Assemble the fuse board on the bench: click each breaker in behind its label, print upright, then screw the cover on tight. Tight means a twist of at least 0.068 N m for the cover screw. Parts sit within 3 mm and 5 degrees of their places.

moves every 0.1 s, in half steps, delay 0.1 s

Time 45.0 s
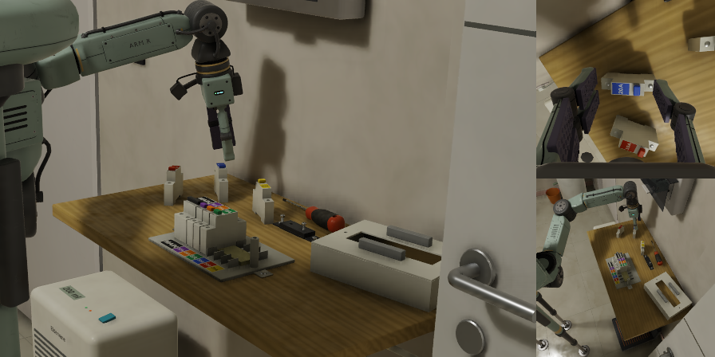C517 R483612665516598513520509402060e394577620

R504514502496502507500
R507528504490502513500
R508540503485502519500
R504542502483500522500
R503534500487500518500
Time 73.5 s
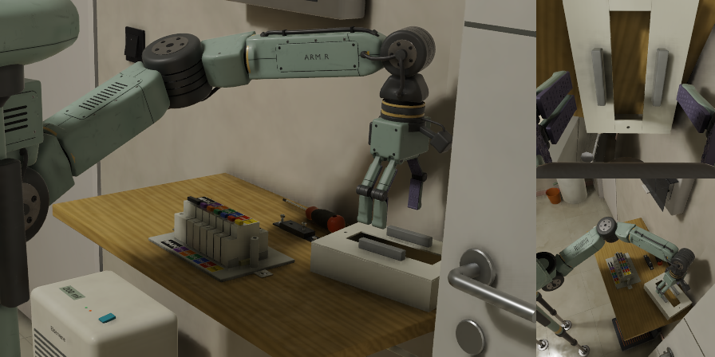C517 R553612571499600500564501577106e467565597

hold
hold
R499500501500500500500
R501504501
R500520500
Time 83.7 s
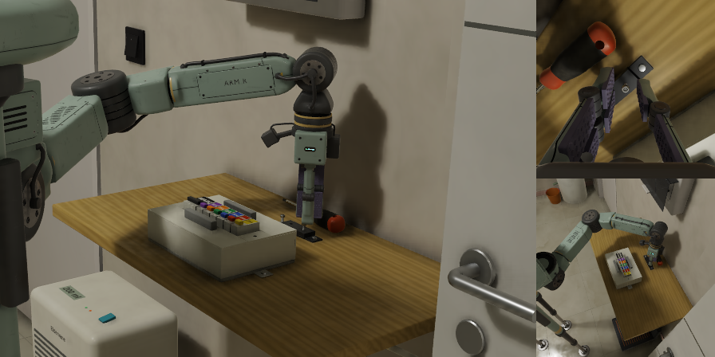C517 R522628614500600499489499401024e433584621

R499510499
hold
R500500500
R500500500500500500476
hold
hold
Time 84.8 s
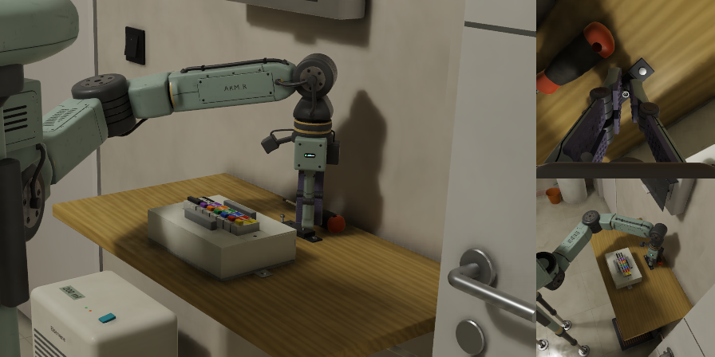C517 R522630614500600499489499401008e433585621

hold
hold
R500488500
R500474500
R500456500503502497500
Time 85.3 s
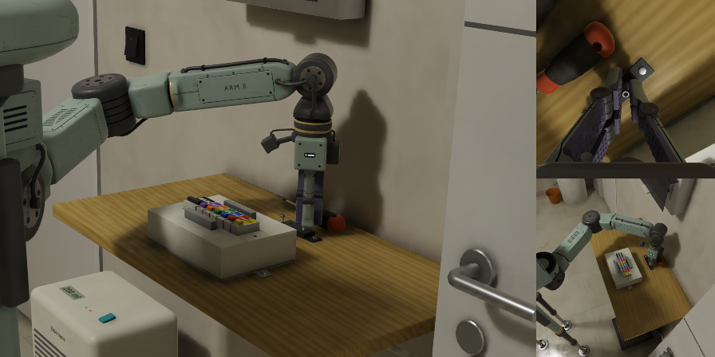C517 R522629614500600499489499401008e433585621

R499444499507508493500e490466496
R492430491514530486500
R486422480517554483500
R478442460510566496500e479464495
R472466441498572513500e493458490
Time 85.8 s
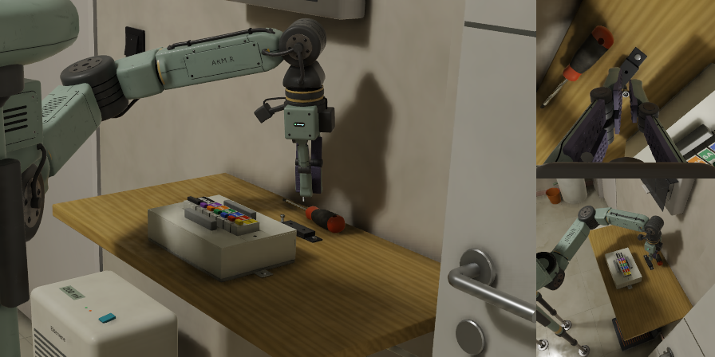C517 R520613612509599508468510406007e429577620

R468488429491572520500e506476492
R463498424490574518500e504484493
R458500421494576511500e493484496
R455500418497578506500e489492500
R452500415499576501500e493508504
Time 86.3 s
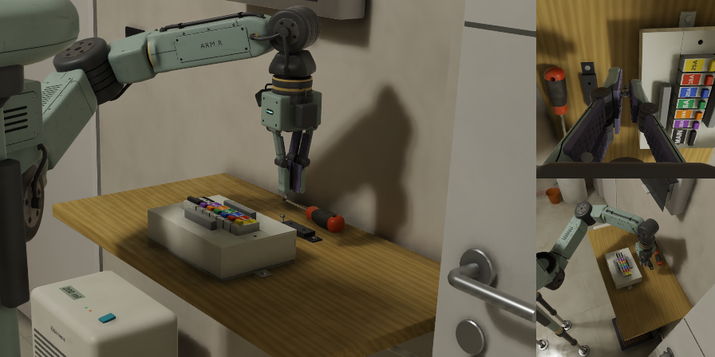C517 R511608594501600501415501447007e427570618

R454504417499570501500e500518506
R461514427499544501500e504516504
R470528443499520501500e503512503
R481534466
R495530489
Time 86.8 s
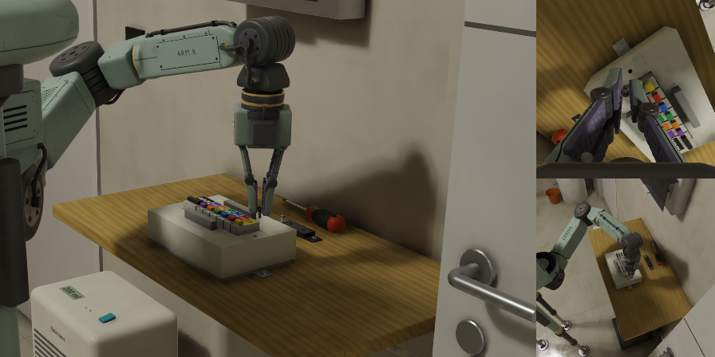C517 R500611573500600501400500494007e426573620

R500518500
hold
hold
R500500500
hold
R500504500
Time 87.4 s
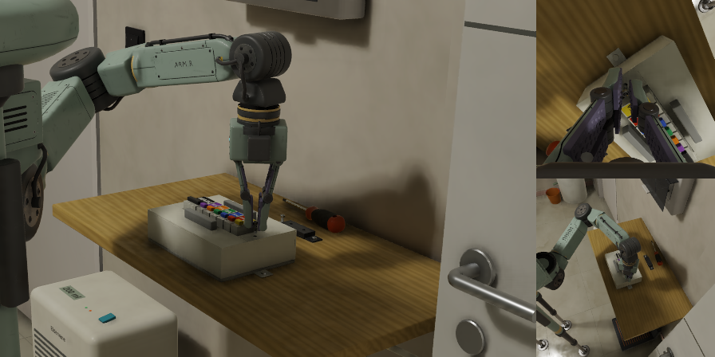C517 R499615572500600500400500495007e426575620

R500506500
R500506500
R500504500
R500504500
R500506500
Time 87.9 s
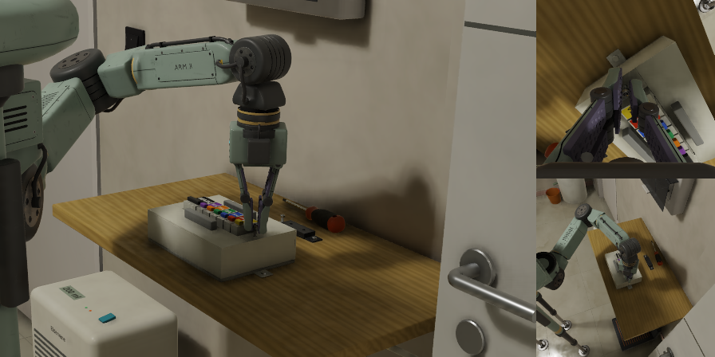C517 R499617572500600500400500495007e426576620

hold
hold
hold
R500502500
R500504500
R500508500
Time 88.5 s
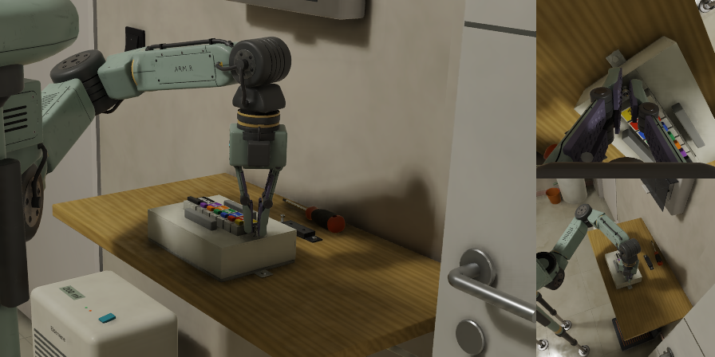C517 R499617572500600500400500495007e426576621

R501510501
R501510501
R500510500
hold
R500504500
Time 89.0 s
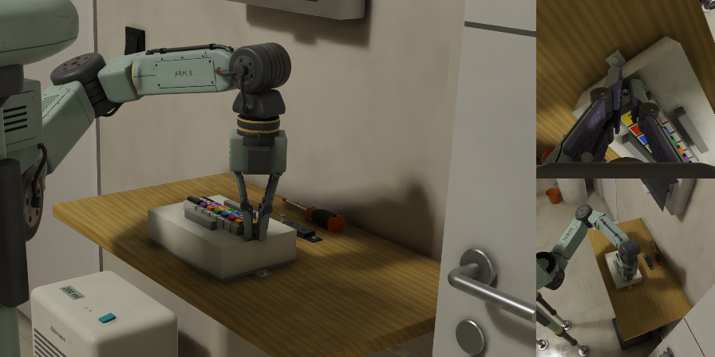C517 R499620572500600500400500494008e426577621

R500500500
hold
hold
hold
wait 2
R499500499500500500510
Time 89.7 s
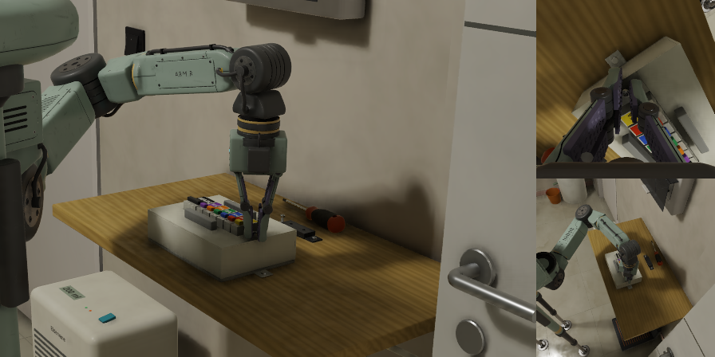C517 R499620572500600500400500495007e426578621

R499500499500500500507
hold
hold
hold
hold
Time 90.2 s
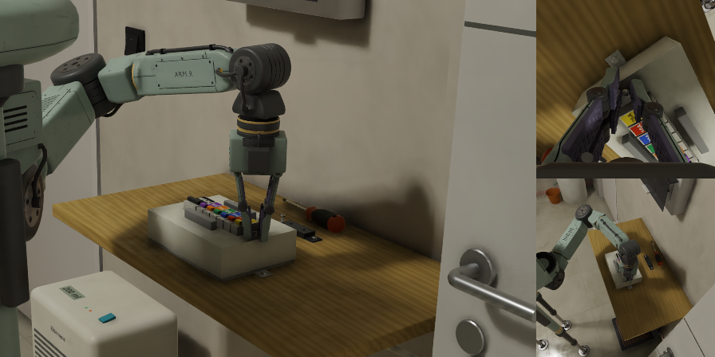C517 R499620572500600500400500495013e426578621

R499480499
R500462503
R508448523500490500500
R513456548500476500510
R518472571500454500500e479476495
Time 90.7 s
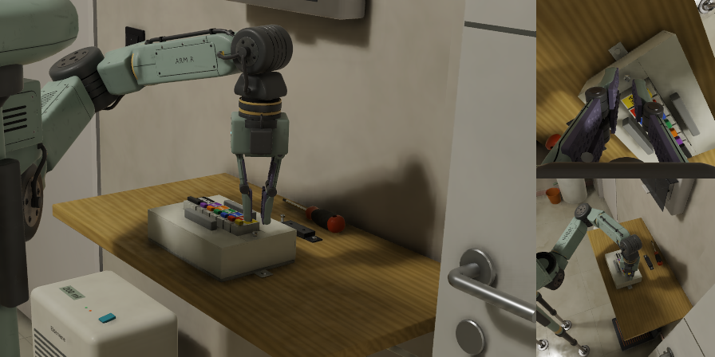C517 R500612575500600500401500489015e426575620

R519488581500434500500e475478497
R522498584500424500500e480482497
R522500584500424500500e486484497
R522502584501424499500e493484496
R521500583503424497500e493484496
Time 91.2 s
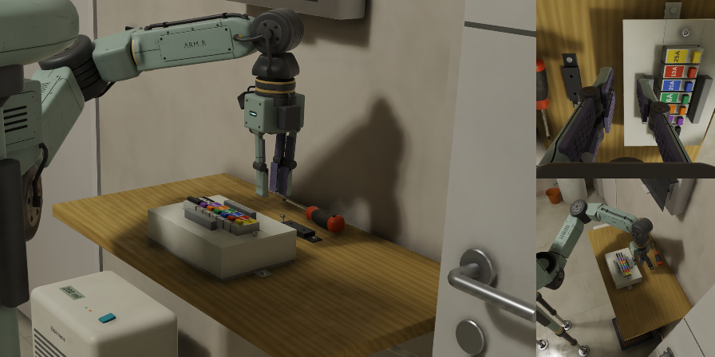C517 R506609597500600499425499434025e421570619

R522500584507424490500e486488497
R521502583510428482500e476490498
R522512584509432480500e476498501
R521524580505438485500e487508504
R514550550496462501500e514520506
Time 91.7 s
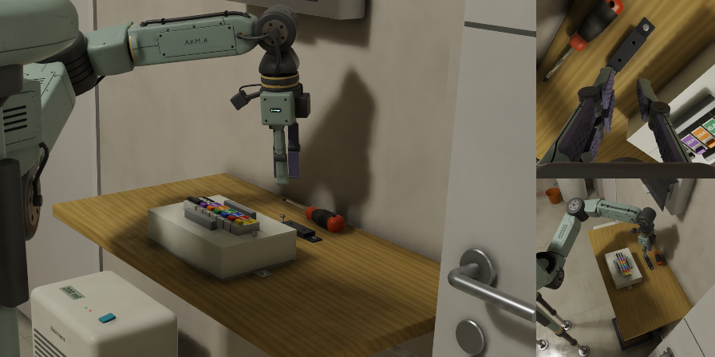C517 R511611620509599507484508402025e417567619

R507568521487484515500e537530506
R501560504488498517500e534530506
R500538500494502508500e515518505
R499518499
R499506499500500500500
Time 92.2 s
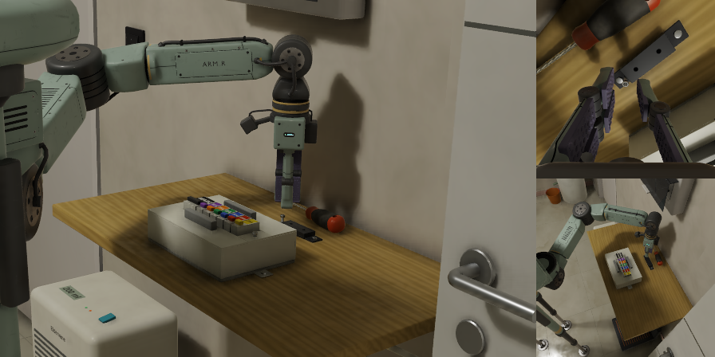C517 R513624624500600500495500400025e423573620

R500500500
hold
R501502499
R500514500
R499526501499500501500
R499526501
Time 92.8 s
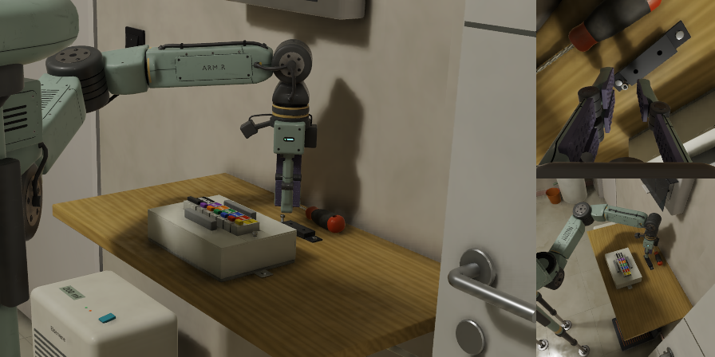C517 R513626624500600500495500400025e423574621

R500520500
hold
hold
R500500500
R500500500500500500476
hold
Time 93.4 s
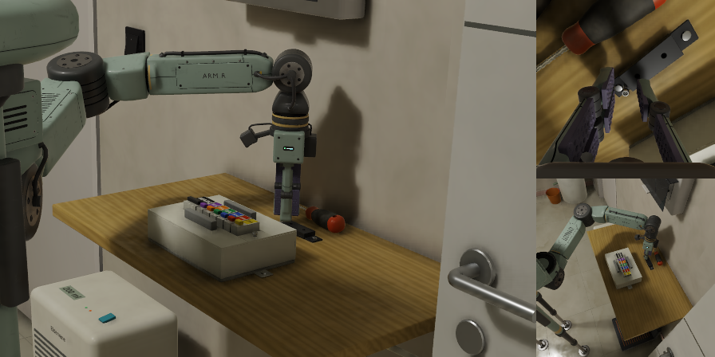C517 R512630625500600500496500400024e423577621

hold
hold
hold
hold
hold
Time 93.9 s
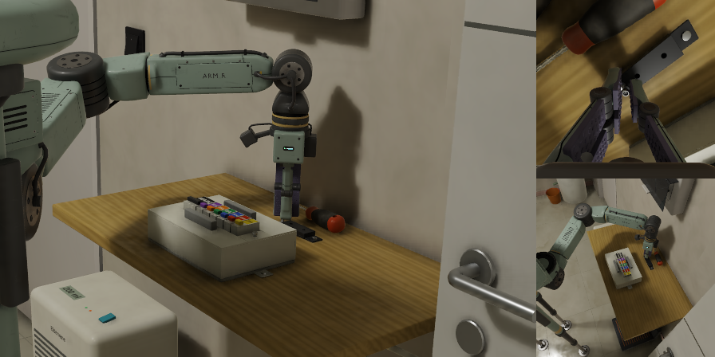C517 R512630625500600500496499400008e423577621

hold
hold
hold
R500488500
R500472500501500499500
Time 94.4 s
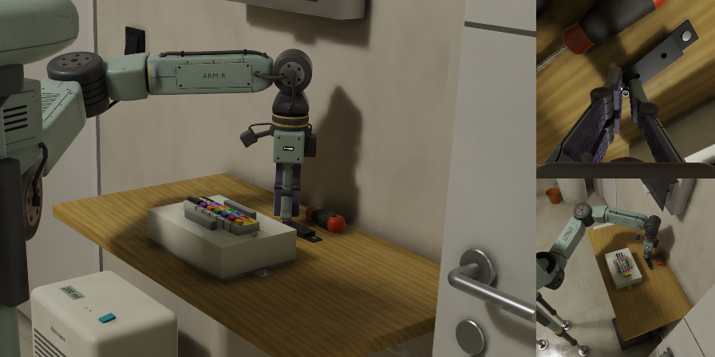C517 R512630625500600500496499400007e423577621

R499450499504494496500e490472493
R496436498507482490500e479458490
R492424497510458482500e458452488
R482428495509436478500e446470493
R462448492499424487500e453490498
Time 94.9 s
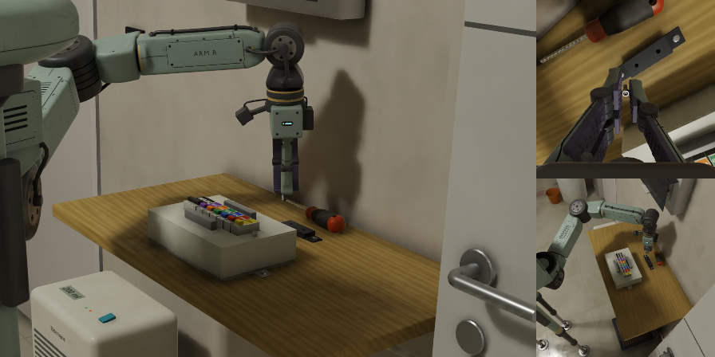C517 R512616624507600506512505401007e418569619

R445472489487420501500e463490496
R437490486481418512500e470480492
R431498483481420515500e471476489
R425500480486418511500e451476486
R424500479494418506500e435498493
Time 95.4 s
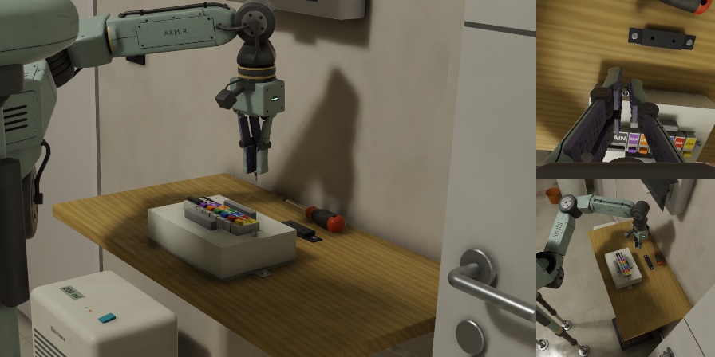C517 R497608621503600502575500434007e407564617

R418500476497414503500e424502490
R417504474499418501500e418490478
R418512476499440501500e416488473
R427522476499468501500
R455532485499486501500
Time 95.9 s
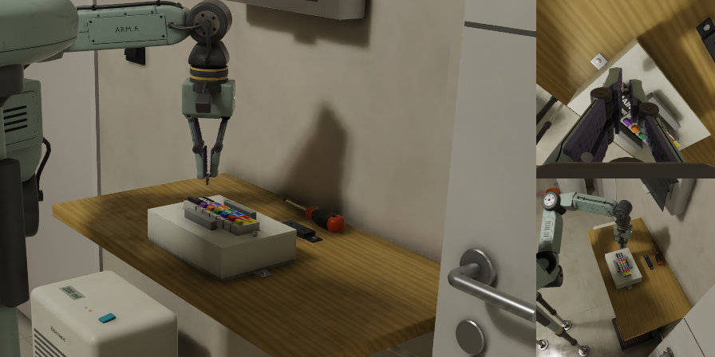C517 R476609614500600501600500498007e386561612

R486534494
R500524500
hold
hold
hold
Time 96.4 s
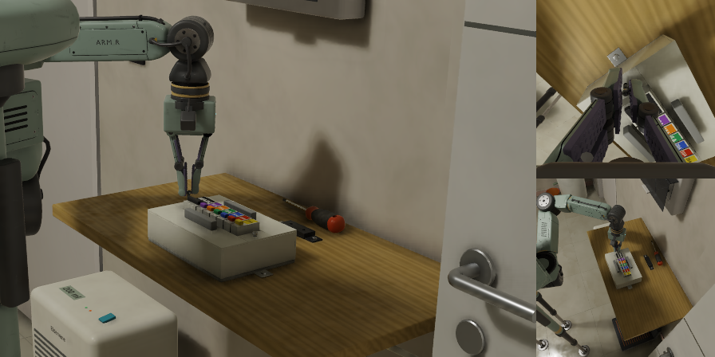C517 R470615612500600500600500504007e381564612

R500502500
R500504500499500499500
R500506500
R501506501
R500504500
R500504500
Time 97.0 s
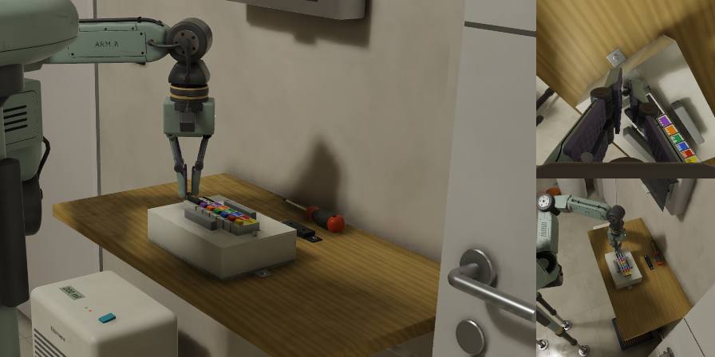C517 R470617612500600500600500504007e380565612

hold
hold
hold
R500502500
R500506500
R500508500
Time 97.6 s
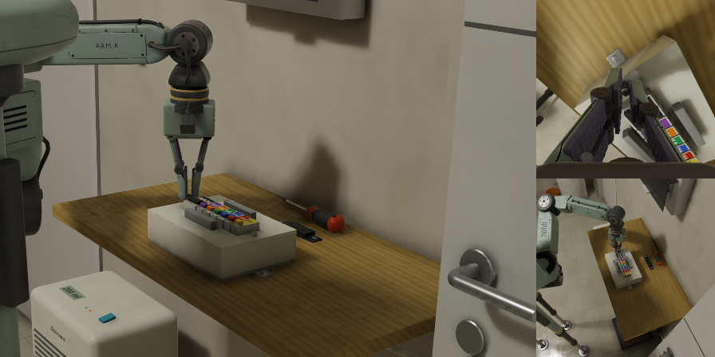C517 R470617612500600500600500504007e380565612

R500510500
R500510500
R500510500
R500508500
hold
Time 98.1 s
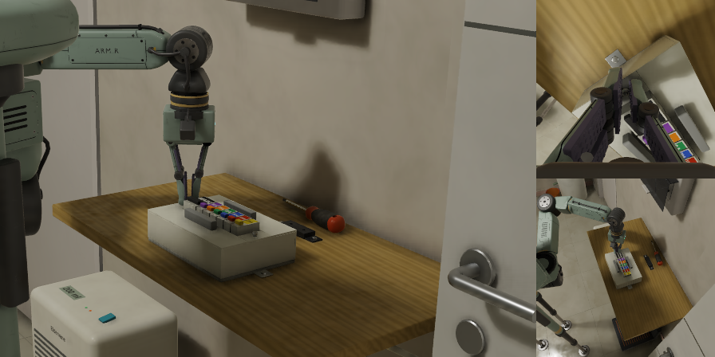C517 R470620612500600500600500504007e380566612

R500500500
hold
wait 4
R500500500500500500510
R501500501500500500507
hold
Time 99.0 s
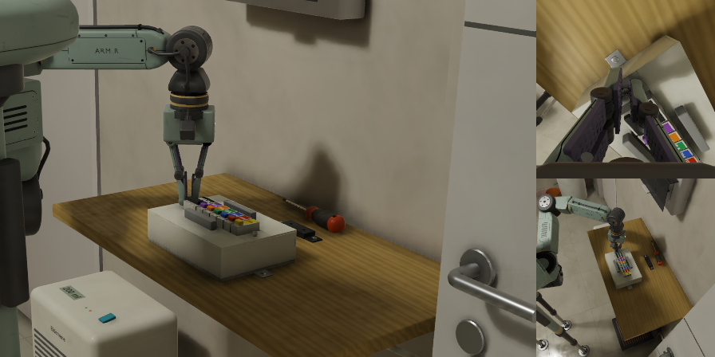C517 R470620612500600500600500504007e380566612

hold
R500500500
hold
hold
hold
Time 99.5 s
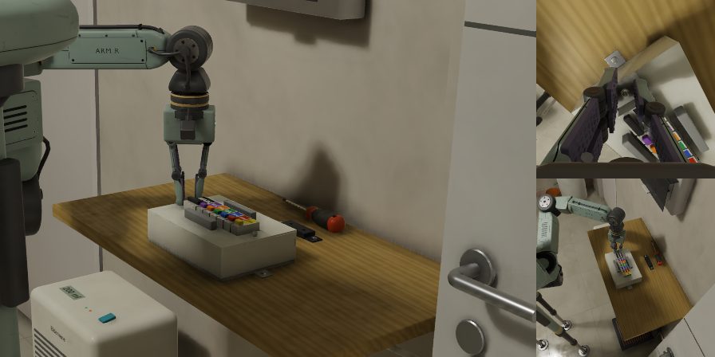C517 R470620612500600500600500504016e380566612

hold
hold
R500480500
R504460502
R528452506501496499500
R559458513503492497534e556486513
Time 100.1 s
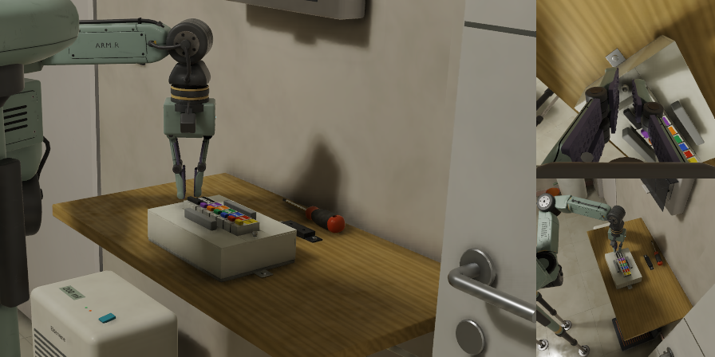C517 R471615612500600500600500504014e381565612

R586474517503484494500e579496522
R601492522504476493500e590518530
R607500522504472490500e590520525
R607502522505472487500
R606500524509472483500
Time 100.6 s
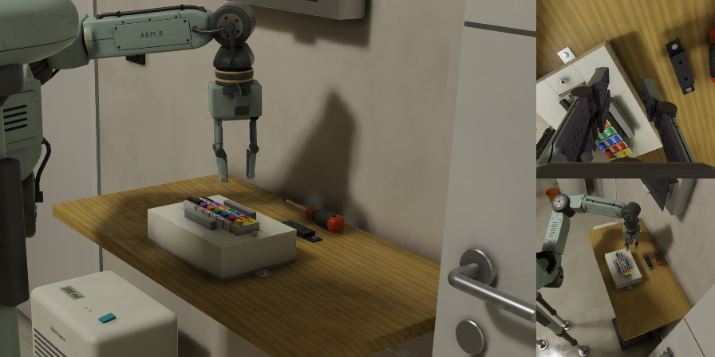C517 R493609617505600503598494521039e401565617

R607500525512472478500e568522510
R610508525512472472500e563532511
R604520525510474473500
R580542520503482489500
R548560512493492504500
